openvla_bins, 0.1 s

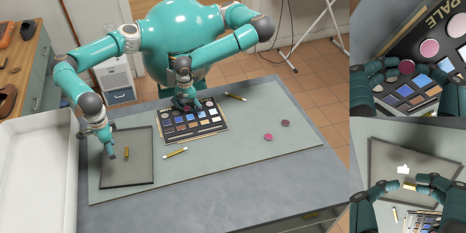R -226 120 994, 10 67 74, -37 -66 65, 27, tips 0 -23 129, 12 21 130, -12 22 130. L 54 -27 1178, 10 67 74, 85 33 -41, 27, tips 0 22 129, 12 -22 130, -12 -22 130. Base. Camera 877, -10 -67 -74

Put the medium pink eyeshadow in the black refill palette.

128 128 128 128 128 128 55 128 128 128 128 128 128 128 128 128 128 128 128 128 128 128 80 128 133 129 128 125 128 128 126 128 128 128 128
